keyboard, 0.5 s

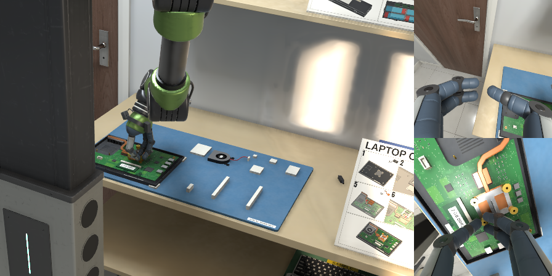R -145 956 1641, 4 100 4, 67 -6 74, 2, tips 0 -11 145, 12 8 146, -12 8 146. L -411 702 1785, 16 68 71, 97 2 -24, 12, tips 0 15 129, 12 -14 130, -12 -14 131. Base. Camera 1854, 3 47 88, 100 -7 0

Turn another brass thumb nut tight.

R> w3 e58 x2 thumb 0 1 0 middle 0 -2 -1
